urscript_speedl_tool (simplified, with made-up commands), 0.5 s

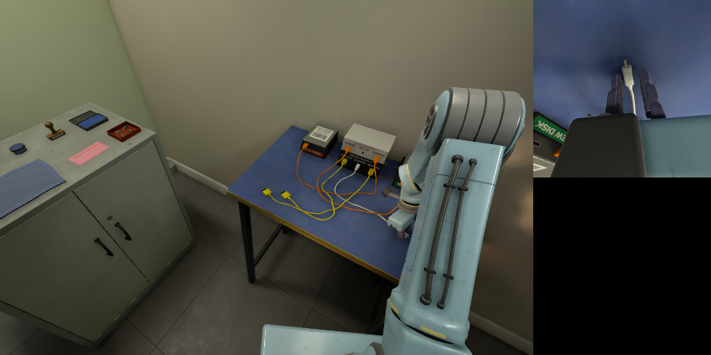R 431 658 423, 15 96 -22, -81 -1 -59, 22. Base. Camera 680, 0 71 70, 100 0 0

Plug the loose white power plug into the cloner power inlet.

speedl(in_tool([-0.003, -0.002, 0.010, 0.00, 0.00, 0.00]), a=5)
rq_move(255)
set_base([0.000, 0.000, 0.000])
